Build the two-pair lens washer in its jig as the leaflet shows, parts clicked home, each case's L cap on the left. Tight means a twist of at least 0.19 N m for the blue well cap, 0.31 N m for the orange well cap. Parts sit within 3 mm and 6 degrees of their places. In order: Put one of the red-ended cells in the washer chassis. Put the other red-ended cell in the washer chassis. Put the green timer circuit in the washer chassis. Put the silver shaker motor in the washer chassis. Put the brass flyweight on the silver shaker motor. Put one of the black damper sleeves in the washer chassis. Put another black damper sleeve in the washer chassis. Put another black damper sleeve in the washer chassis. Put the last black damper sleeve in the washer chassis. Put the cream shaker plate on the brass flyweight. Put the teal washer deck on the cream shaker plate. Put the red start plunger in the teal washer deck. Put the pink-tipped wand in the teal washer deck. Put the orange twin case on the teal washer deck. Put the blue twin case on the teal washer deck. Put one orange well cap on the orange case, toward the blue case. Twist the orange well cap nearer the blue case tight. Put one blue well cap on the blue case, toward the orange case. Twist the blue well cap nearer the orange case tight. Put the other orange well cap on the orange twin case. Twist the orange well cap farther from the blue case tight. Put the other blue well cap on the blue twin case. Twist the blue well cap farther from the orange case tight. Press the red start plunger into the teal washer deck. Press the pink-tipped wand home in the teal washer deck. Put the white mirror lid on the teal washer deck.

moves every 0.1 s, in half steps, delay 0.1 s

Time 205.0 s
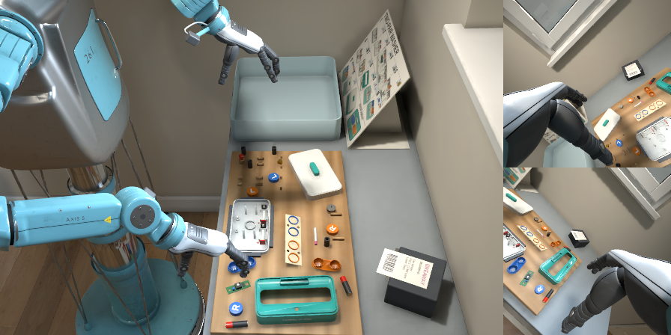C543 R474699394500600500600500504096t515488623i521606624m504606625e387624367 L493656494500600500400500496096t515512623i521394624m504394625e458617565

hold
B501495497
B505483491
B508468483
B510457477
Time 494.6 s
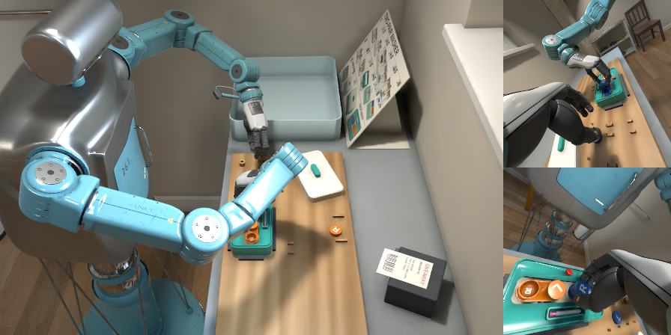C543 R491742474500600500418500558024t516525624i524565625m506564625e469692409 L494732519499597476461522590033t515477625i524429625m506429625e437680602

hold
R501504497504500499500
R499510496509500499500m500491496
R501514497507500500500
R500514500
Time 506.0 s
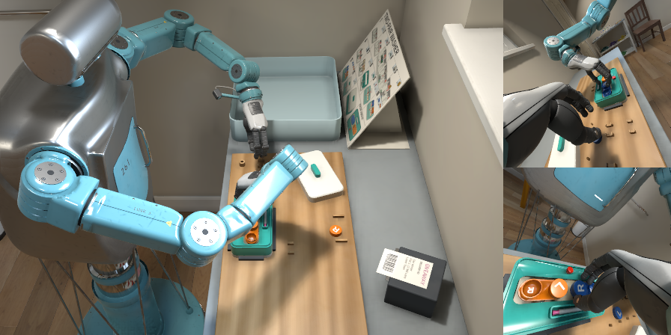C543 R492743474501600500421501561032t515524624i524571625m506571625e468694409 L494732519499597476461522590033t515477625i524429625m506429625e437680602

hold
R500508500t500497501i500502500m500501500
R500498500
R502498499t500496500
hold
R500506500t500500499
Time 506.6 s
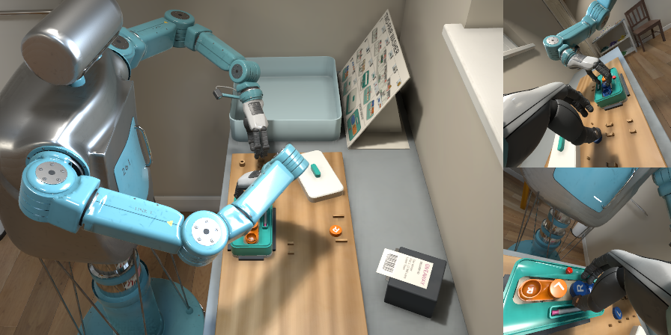C543 R492742474500600500421500561037t515521625i524572625m506572625e468694409 L494732519499597476461522589033t515477625i524429625m506429625e437680602

R500512500i500499500
R500516500t500502500
R499520498t500503500
R499520498
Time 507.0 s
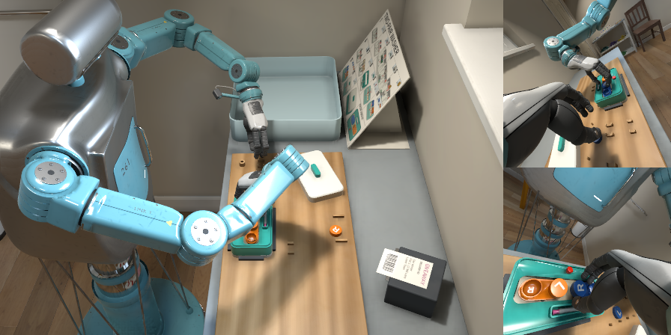C543 R492742474500600500421500561037t516520624i524572625m506572625e468694409 L494732519499597476461522590033t515477625i524429625m506429625e437680602

Rt499503500
Rt499503500
R497520499t499503500
Rt499504500
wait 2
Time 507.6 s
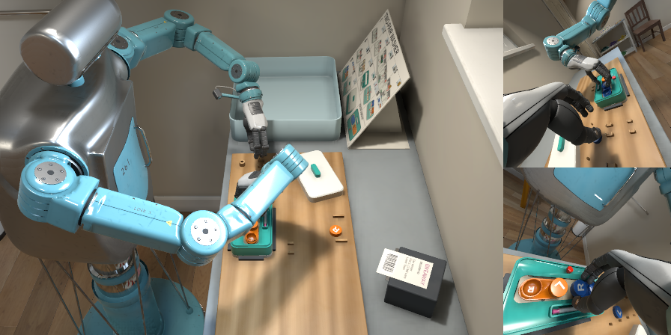C543 R492743474501600499421502561037t516520624i524572625m506572625e468694409 L494732519499597476461522590033t515477625i524429625m506429625e437680602

R499508498t499501500
R499496498502502503500t500505500i500498500m500498500
R498494501502512503500t501510499i500495500m500495499
R498496501503520501500t501515497i499492499m500492498
R499506498503516501500t501514497i499492499m500492498
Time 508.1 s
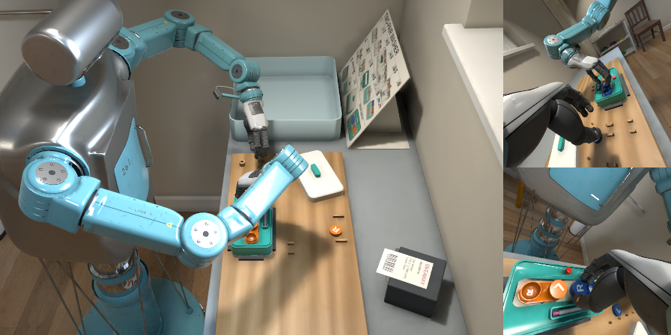C543 R492742474500600499426501567023t516529623i523567625m506567624e467695407 L494732519499597476461522589033t515477625i524429625m506429625e437680602

R500514500t499494501i500503500m500503501
R500516500i501506501
R500518500t498487503i501507501
Rt498486503
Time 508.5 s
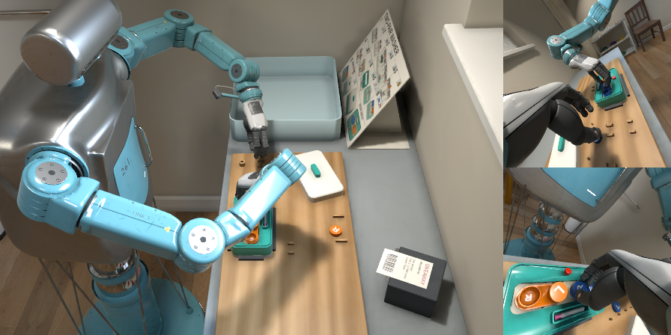C543 R491743474500600501428500569021t517533622i524570625m506570625e467696406 L494732519499597476461522589033t515477625i524429625m506429625e437680602

Rt497485503i500501500
Rt497483503
Rt497481503
Rt496480503
Rt496479503
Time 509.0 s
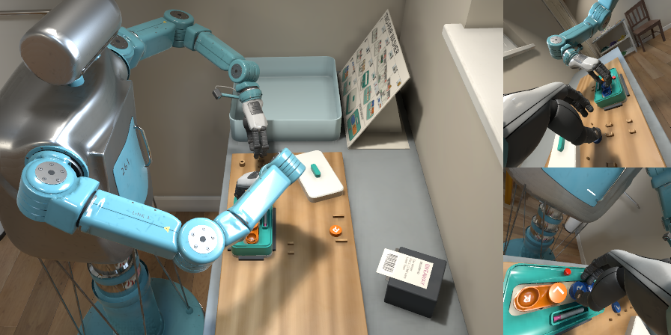C543 R491743475500600500428500569024t517531622i524571625m506570625e467696406 L494732519499597476461522589033t515477625i524429625m506429625e437680602

Rt496478503
Rt495476503
Rt497489501
Rt497491501
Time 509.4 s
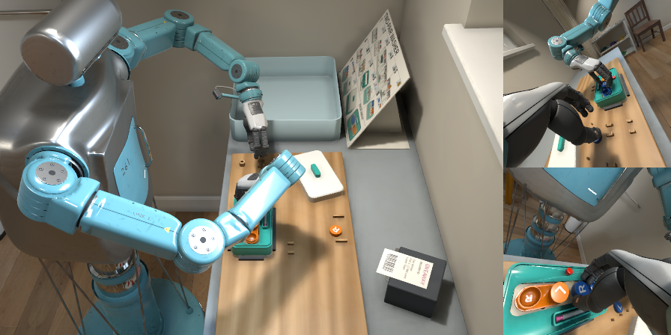C543 R491744474500600500428500569035t516520625i524570625m506570625e466697406 L494732519499597476461522590033t515477625i524429625m506429625e437680602

Rt496493500
Rt496493500
R505502497t496491500i500502500m500502500
R507490496t495490500
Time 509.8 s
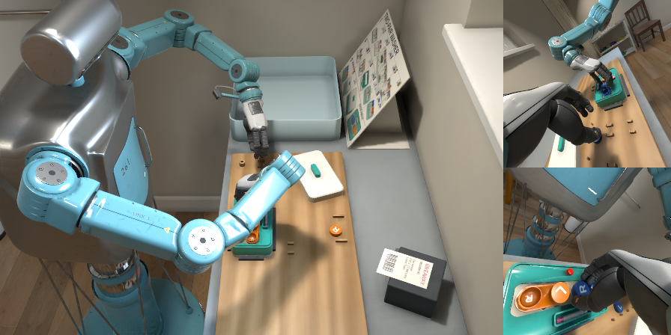C543 R491744474500600500428500569034t516521625i524571625m506570625e466697406 L494732519499597476461522590033t515477625i524429625m506429625e437680602

R507484493
R507486496t495491499i500502500
R503498498i500501500
R503508501t497495499
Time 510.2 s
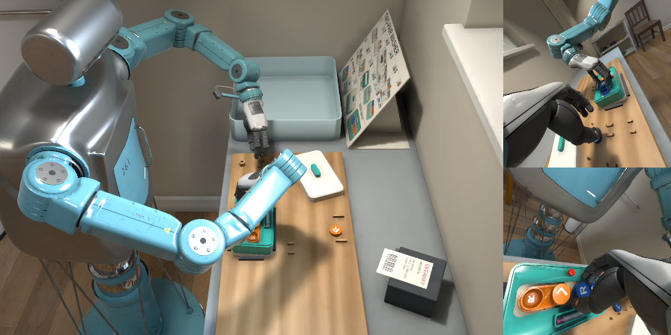C543 R491742473500600500428499569040t514517625i524573625m506572625e467696405 L494732519499597476461522590033t515477625i524429625m506429625e437680602

R503514501t499500500
R503516501t500506500i500498500m500497500
R504516499t499511499i500495500m500495499
Rt499514497i499492499m500492498
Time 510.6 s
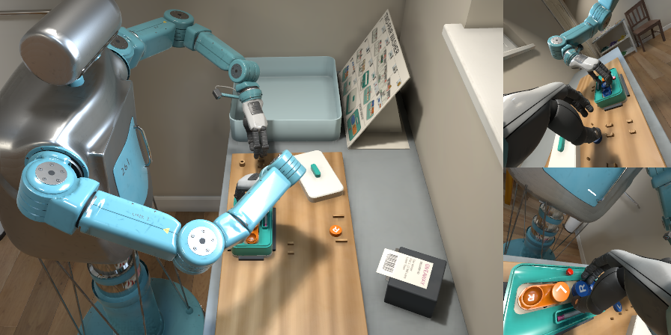C543 R491744473500600500428500570033t517523624i524572625m506571625e466697406 L494732519499597476461522590033t515477625i524429625m506429625e437680602

Rt498496501i500501500m500502500
Rt499493501
Rt499492501i500503500m500504500
Rt498492501m500502500
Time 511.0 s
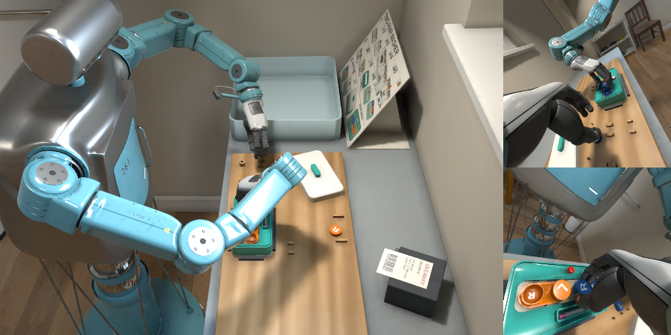C543 R491745473500600500428499569030t516526624i524571625m506571625e466697406 L494732519499597476461522590033t515477625i524429625m506429625e437680602

Rt498491501
Rt498491501m500499500
Rt498490501
Rt499496501m500501501
Rt500504500i500498500m500498500
R504504499t500512497i500494499m500495498
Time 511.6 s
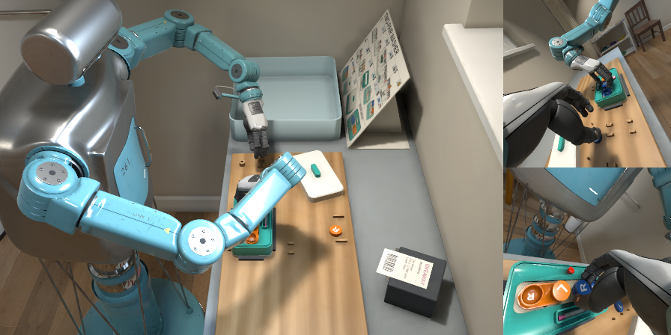C543 R491745474500600500428499569031t516526624i523572625m506572625e466697406 L494732519499597476461522589033t515477625i524429625m506429625e437680602

Rt501516495i499491498m500491497
Rt501523492i499487497m500489496
R502502499t503533485i498480494m499483493
R502502499499508498500
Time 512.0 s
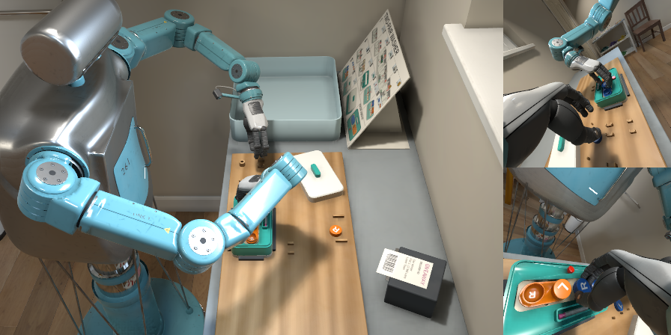C543 R492745474499600501428499569023t516531623i524569625m506569624e466697406 L494732519499597476461522590033t515477625i524429625m506429625e437680602

R502502499499528498500t503533485i497480494m499483494e493502471
R500502500500546500500
R500502500500554500500
R500502500500556500500
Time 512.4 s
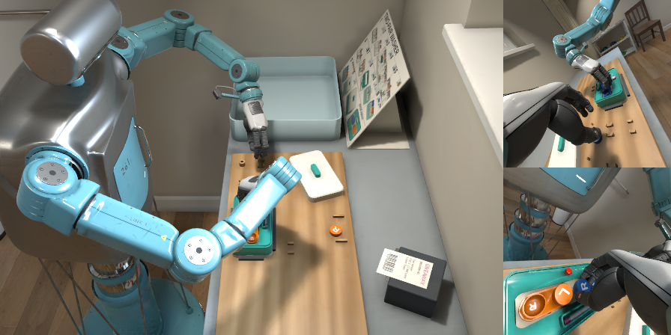C543 R491745473500600500450500587022t514531623i525568625m505568624e464698398 L494732519499597476461522590033t515477625i524429625m506429625e437680602

R500502500500558500500
R500502500500548500500t507534484m500483493
R503502501500528500500
hold
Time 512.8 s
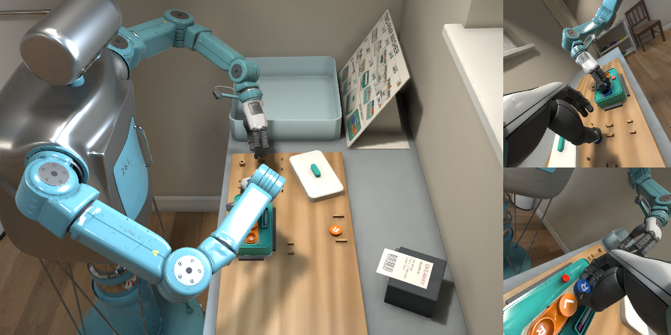C543 R491745473499600500479500598022t511531623i525567624m506569624e460701391 L494732519499597476461522589033t515477625i524429625m506429625e437680602

Rt511534484i497483495
hold
hold
R506502501499480498500
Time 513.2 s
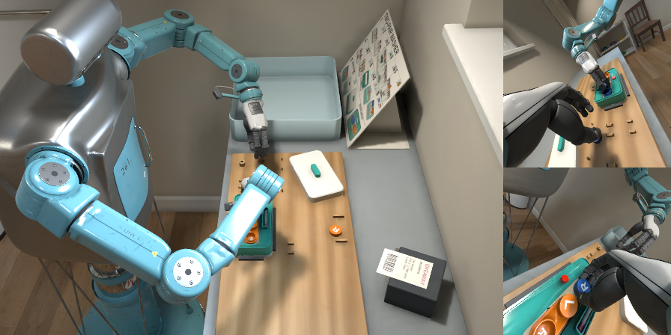C543 R491745473499600500480500598022t512531623i525567625m506569624e460701391 L494732519499597476461522590033t515477625i524429625m506429625e437680602

R506502501499462498500t509527489i497487496m500487495
R504502502500470500500t502509498i499495499m500495499
R503502501t497500500i500499500m500501500
Rt496499500i500501500m500502501
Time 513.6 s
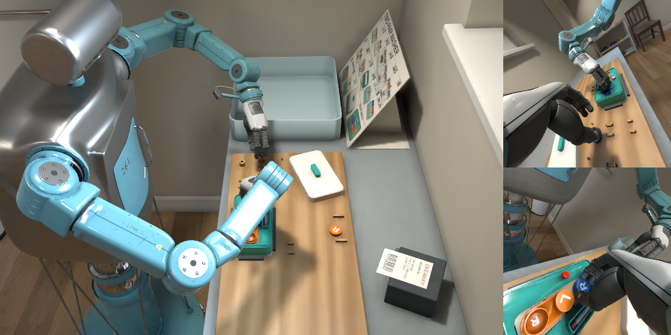C543 R492745474499600500462499592024t515529624i525569625m506568624e462700396 L494732519499597476461522590033t515477625i524429625m506429625e437680602

Rt497499499m500503500
R502500499
R502494499t499499499i500502499m500504500
R500488500i500502500m500504501
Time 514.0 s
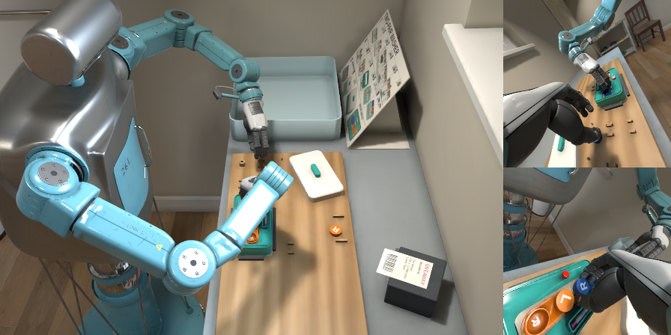C543 R492744473499600500462500593027t512528623i525571625m506570624e462699395 L494732519499597476461522590033t515477625i524429625m506429625e437680602

R501484502m500505501
hold
hold
Rt501497501i499498500m501500500
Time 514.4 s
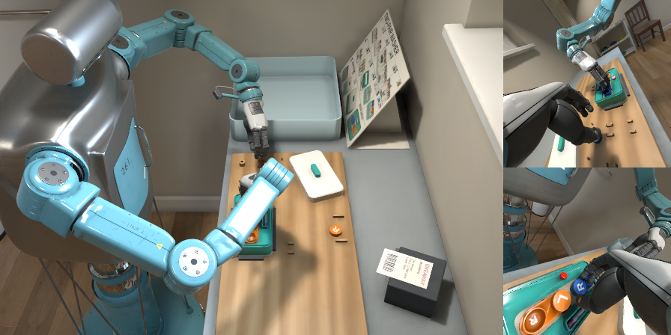C543 R492742473500600500462500593031t512527623i525572625m506574625e463699395 L494732519499597476461522589033t515477625i524429625m506429625e437680602

Rt502496501m500498500
R500500500500496500500t503495501i499500500m500497500
R500498500500478500500t502497501
R500498500500456500500
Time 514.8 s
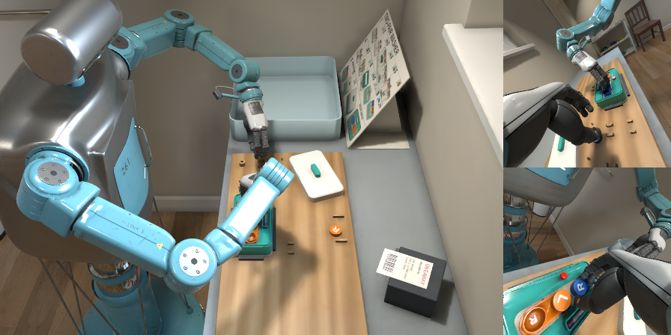C543 R492742473500600500456500590034t515523624i524571625m506572625e464698397 L494732519499597476461522590033t515477625i524429625m506429625e437680602

R498498501500446500500
R500500500500448500500
R500506500500466500500
R500512500
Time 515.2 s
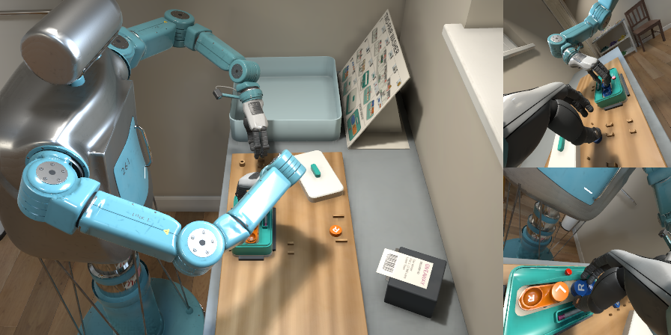C543 R492742473500600500428500570034t515522624i524572625m506571625e467695406 L494732519499597476461522590033t515477625i524429625m506429625e437680602

R500516500
R500520500e500502500
hold
hold
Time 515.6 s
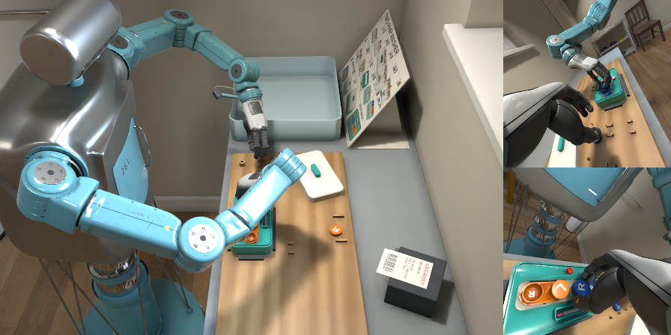C543 R492743474501600500428501569034t516522624i524572625m506571625e467695406 L494732519499597476461522590033t515477625i524429625m506429625e437680602

hold
hold
Rt499499501
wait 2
R498508501t499498501m500501500
R498498501
R498496501
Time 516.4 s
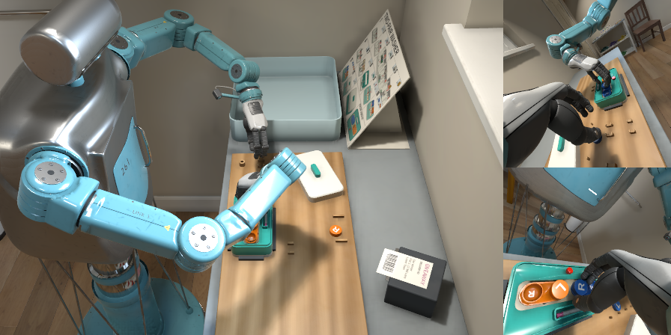C543 R492742474501600499428501569035t515522625i524572625m506572625e467695406 L494732519499597476461522589033t515477625i524429625m506429625e437680602

Rt499499500
R500506500
R500514500t500501499
R500516500
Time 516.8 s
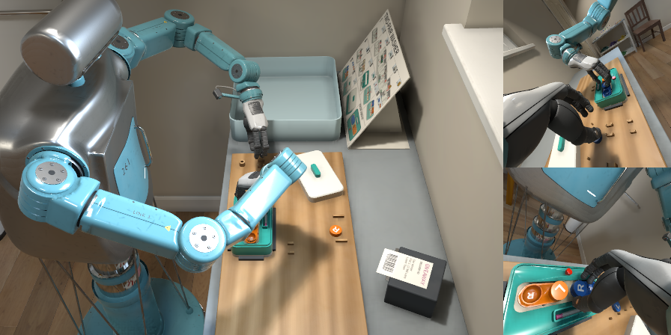C543 R492742474500600500428500569036t515521625i524572625m506572625e467695406 L494732519499597476461522590033t515477625i524429625m506429625e437680602

R500520500
Rt500502500
hold
hold
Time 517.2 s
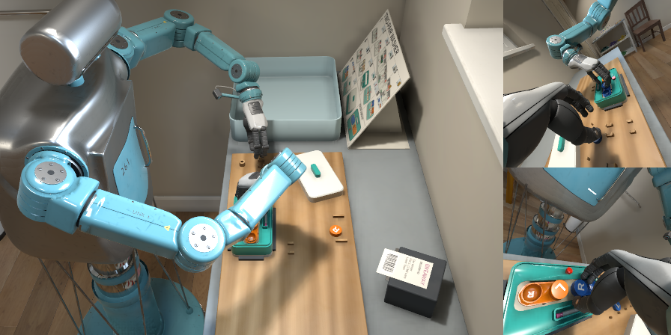C543 R492743474501600500428501569036t516521624i524572625m506572625e467695406 L494732519499597476461522590033t515477625i524429625m506429625e437680602

Rt499502501
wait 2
R497508499t499501500
R497498499502502503500t500508499i499496500m500497500
R498496501502510503500t501518496i499492498m500492498
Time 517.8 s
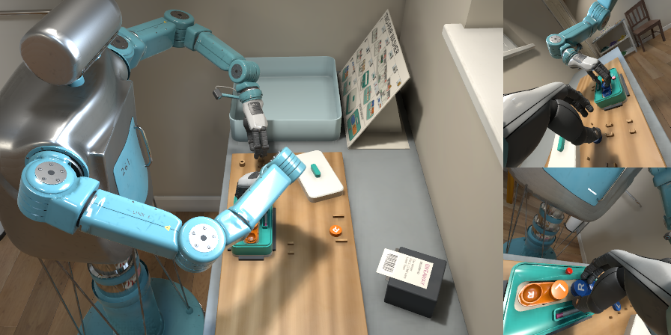C543 R492742474501600499428501570034t515522624i524571625m506572625e467695405 L494732519499597476461522589033t515477625i524429625m506429625e437680602

R498496504502516503500t502526492i498487497m500488496
R498496501501512502500t500495501i500502501m500501501
R500500500
R500508500i501508502
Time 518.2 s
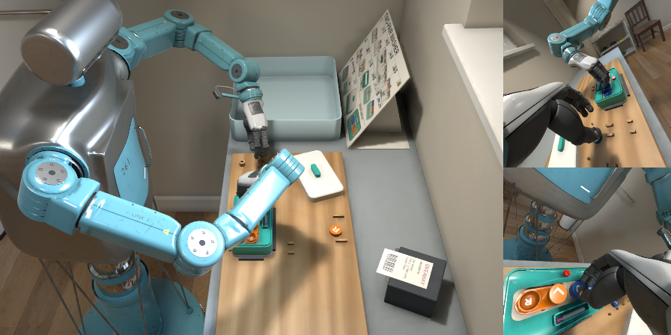C543 R492742474500600500434500575022t516530623i523567625m506568625e466696404 L494732519499597476461522590033t515477625i524429625m506429625e437680602

R498514501
R500514500
R500514500
hold
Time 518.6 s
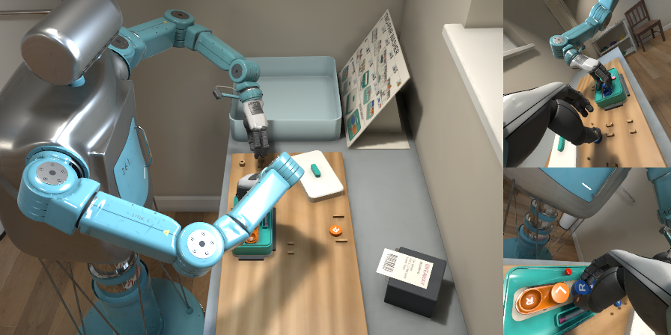C543 R491744474500600500434500575031t516524624i524570626m506570625e466697404 L494732519499597476461522589033t515477625i524429625m506429625e437680602

hold
Rt499499500
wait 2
R502504499500498500500t500504500i500498500m500498500
R502504499500492500500t500510498i500495499m500495498
R500504500500478500500t501516496i499492498m500493497
R500502500500470500500t501520494i499489497m500491497
